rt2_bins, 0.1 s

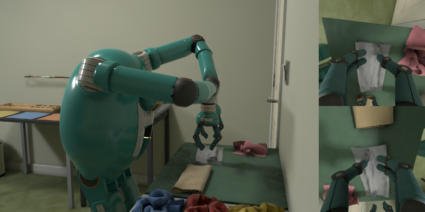R 377 29 887, 0 -1 -100, -100 4 0, 20, tips 0 -19 145, 12 19 146, -12 18 146. L 366 226 885, 1 0 -100, 100 5 1, 23, tips 0 20 145, 12 -21 147, -12 -20 147. Base. Camera 572 -1354 1299, -27 95 -17, 96 27 -1

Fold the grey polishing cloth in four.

0 121 128 126 128 128 133 228 128 132 127 128 125 127 128 125 127 119 127 125 128 128 128 221 128 125 127 128 128 128 128 129 127 128 128 128
